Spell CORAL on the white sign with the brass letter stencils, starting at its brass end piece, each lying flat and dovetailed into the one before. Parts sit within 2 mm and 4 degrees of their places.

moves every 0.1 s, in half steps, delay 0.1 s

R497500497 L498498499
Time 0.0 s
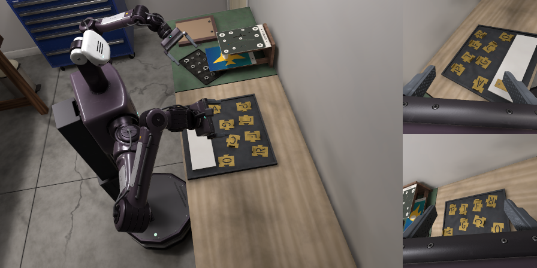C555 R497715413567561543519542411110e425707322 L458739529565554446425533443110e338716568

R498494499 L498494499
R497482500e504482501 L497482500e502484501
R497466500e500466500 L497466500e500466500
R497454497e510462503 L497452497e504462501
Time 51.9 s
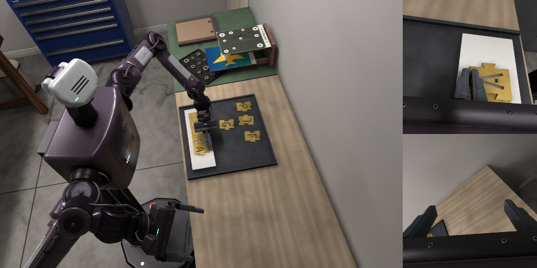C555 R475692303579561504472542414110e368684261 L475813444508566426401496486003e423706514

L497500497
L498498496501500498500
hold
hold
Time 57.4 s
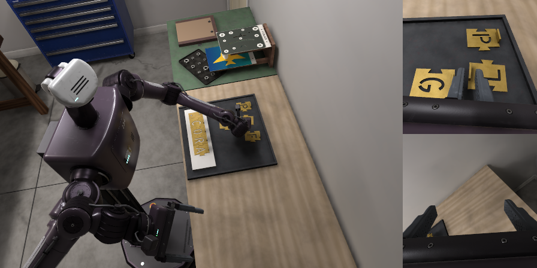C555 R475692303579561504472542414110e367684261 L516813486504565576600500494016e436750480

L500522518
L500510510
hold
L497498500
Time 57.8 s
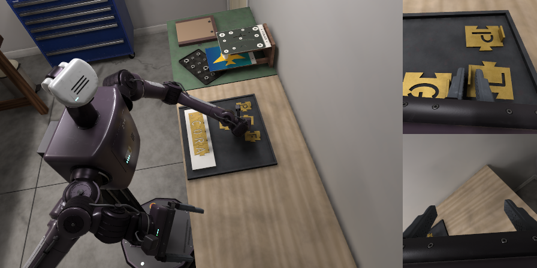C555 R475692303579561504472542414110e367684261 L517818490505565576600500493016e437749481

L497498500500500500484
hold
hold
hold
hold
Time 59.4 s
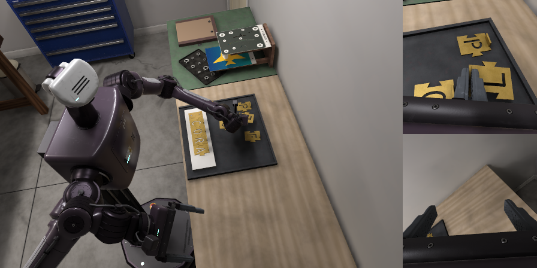C555 R475692303579561504472542414110e367684261 L516807487523565572596499471003e429746490

L483494458498558499500
L483498458498558499500e506410559
L479502460500558500500e504412549
L477500458500558500500e495426537
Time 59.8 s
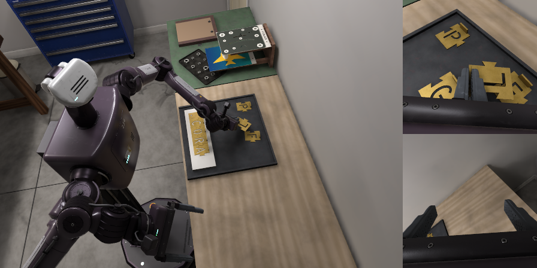C555 R475692303579561504472542414110e368684261 L513805478552565555573498432003e427729505

L476496457498560499500e490440528
L476496457497560497500
L476496457498558499500
L475496454500558497500
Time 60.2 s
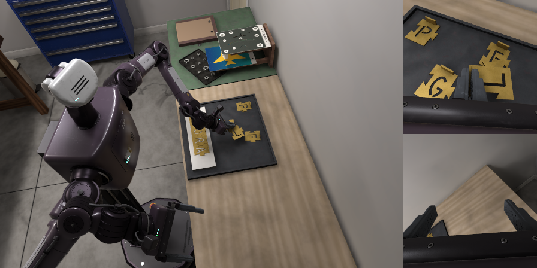C555 R475692303579561504472542414110e368684261 L507806468571566526536498407003e424716512

L474498453498560499500
L471500453498560499500
L470498455498558499500
L468498453498558499500
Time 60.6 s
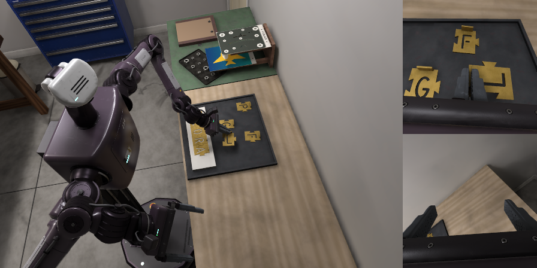C555 R475692303579561504472542414110e368684261 L501805458575565492492497400003e419709515

L467498455497560500500
L466498457497560500500
L466498457499558502500
L464498455499558502500
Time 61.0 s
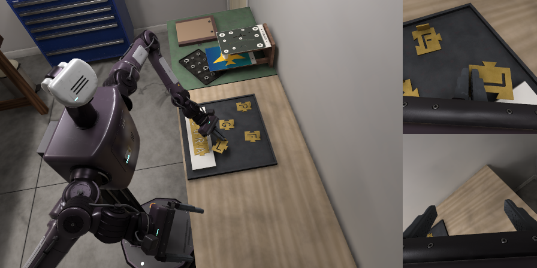C555 R475692303579561504472542414110e368684261 L494805448564565459449496414003e416705516

L463498457499560502500
L462498458500560500500
L460498460500558500500
L460500460499558502500
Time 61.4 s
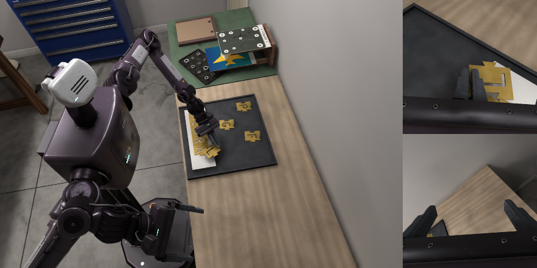C555 R475692303579561504472542414110e368684261 L486805439539565435416496446003e417705516

L462510461499554502500
L464522465499546502500
L476530478499526502500
L489530491500508500500
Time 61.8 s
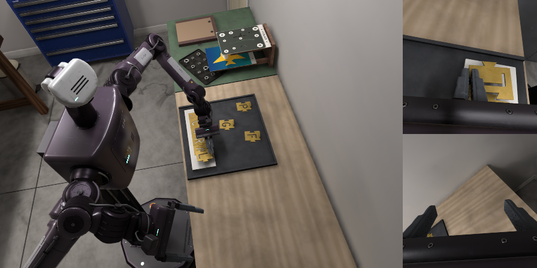C555 R475692303579561504472542414110e368684261 L478808431510565425402495483003e424710513

L493520499
L497506500500500500500
hold
hold
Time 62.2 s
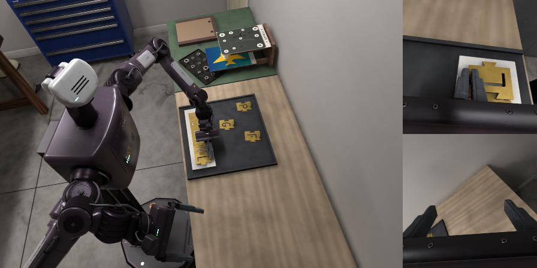C555 R475692303579561504472542414110e368684261 L477813430507565424401495487003e426712512

L502498501
L503500500
L500502500
L499504502
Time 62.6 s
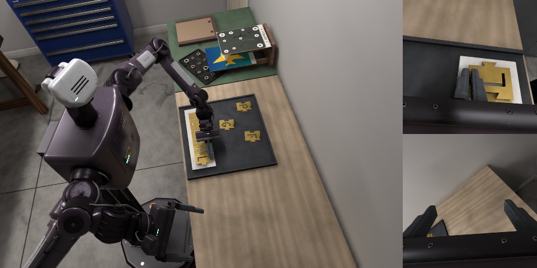C555 R475692303579561504472542414110e368684261 L477813429506565424401495487003e427713512

L496502502
L493500502
L493498502501500498500
L496500502501500496500
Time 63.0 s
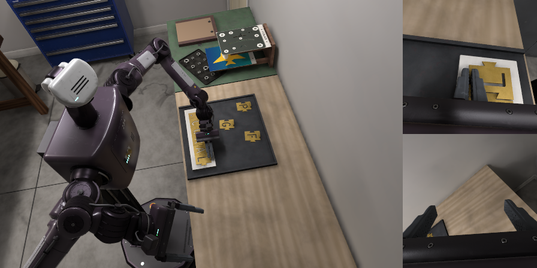C555 R475692303579561504472542414110e368684261 L477814430507565424401495487003e427713512

L497500500501500493500
L497498500501500493500
hold
L500498500
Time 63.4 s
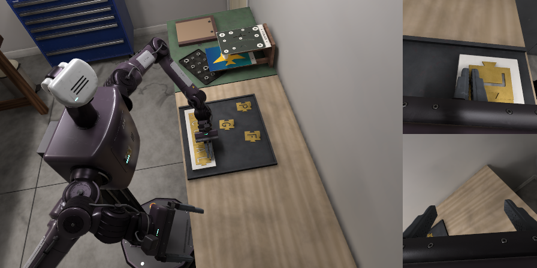C555 R475692303579561504472542414110e368684261 L477814430510565425401499487003e426713512

hold
hold
hold
L497500500500500500512
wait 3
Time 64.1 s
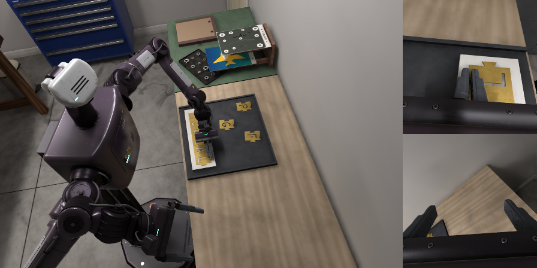C555 R475692303579561504472542414110e368684261 L477814430510565425401500487003e426713512

hold
hold
L498498499
hold
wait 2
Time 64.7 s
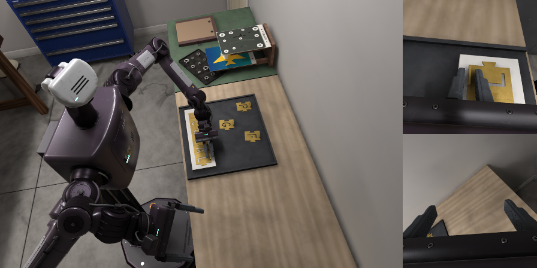C555 R475692303579561504472542414110e368684261 L477814430510565425401499487015e426713512

L497468503500500500535
L495436509
L496420527
L490420544
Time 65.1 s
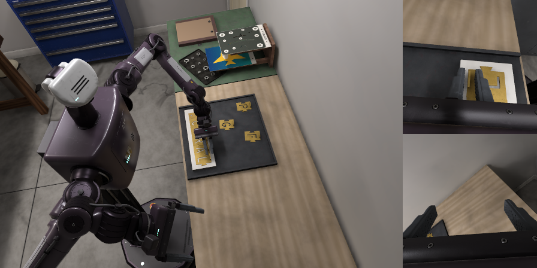C555 R475692303579561504472542414110e368684261 L477805431510565425401499487015e423709514

L491426549
L491440542
L493456531
L495472519
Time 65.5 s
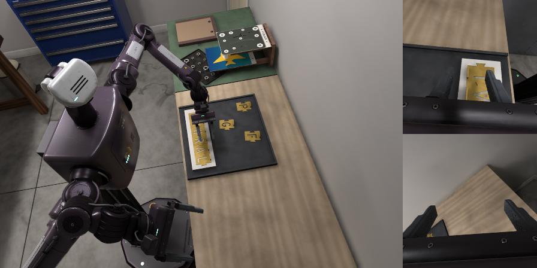C555 R475692303580561504472542414110e368684261 L475790441510565425401499486050e413698518

L498486509
L499496502
hold
hold
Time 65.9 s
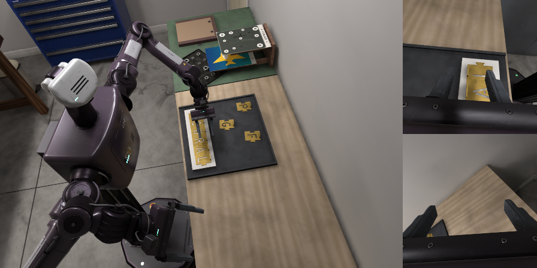C555 R475692303579561504472542414110e368684261 L475788443510565425401499487050e410695518

hold
hold
hold
L496500499
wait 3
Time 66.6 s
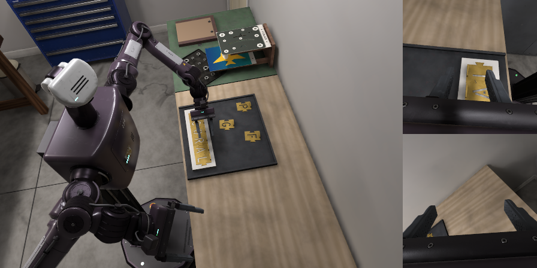C555 R475692303579561504472542414110e368684261 L475788443510565425401499487050e410695518

hold
hold
hold
hold
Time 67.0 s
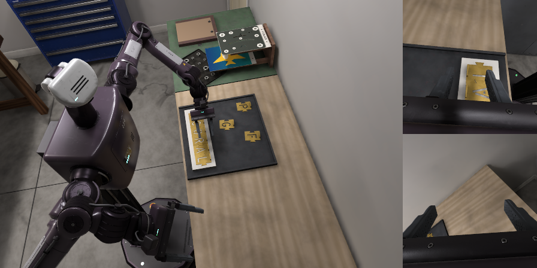C555 R475692303579561504472542414110e368684261 L475788443510565425401499487050e410695518

hold
hold
hold
hold
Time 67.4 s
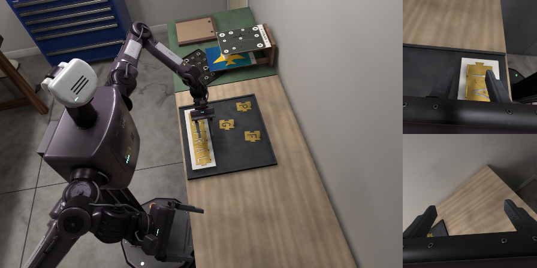C555 R475692303579561504472542414110e368684261 L475788443510565425401499487050e410695518

done
